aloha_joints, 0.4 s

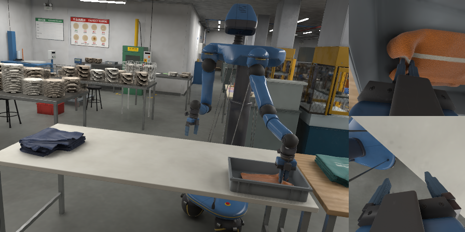R joints -26 -13 124 -2 -107 -69, 334 -102 45, 7 0 -100, 100 7 7, 94. L joints 52 47 36 0 -84 -13, 449 692 38, 0 0 -100, 64 -77 0, 13. Torso joints 687. Base. Camera 1801 1249 687, -67 -70 -25, -74 67 8
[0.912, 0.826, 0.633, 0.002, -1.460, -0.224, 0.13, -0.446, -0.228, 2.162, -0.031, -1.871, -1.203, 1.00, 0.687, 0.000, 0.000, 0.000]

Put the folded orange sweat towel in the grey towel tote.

[0.915, 0.833, 0.612, 0.002, -1.447, -0.219, 0.29, -0.447, -0.226, 2.161, -0.032, -1.872, -1.202, 1.00, 0.687, 0.000, 0.000, 0.000]
